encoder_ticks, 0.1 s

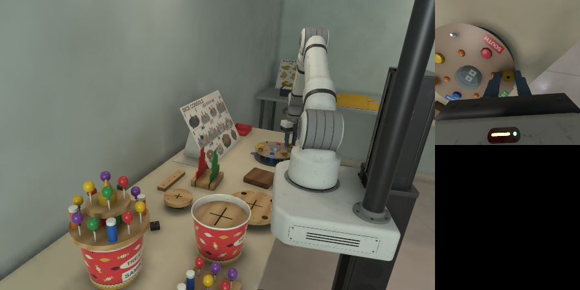R joints 86 52 91 0 37 -28, 100 -587 68, 0 0 -100, -84 -54 0, 30. Torso joints 541. Base. Camera 196 877 642, 17 -91 -39, -98 -20 4
3028,2641,3089,2047,2465,1724,30,541,0,0,2048

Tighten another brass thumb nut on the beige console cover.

3027,2641,3089,2045,2463,1396,30,541,0,0,2048
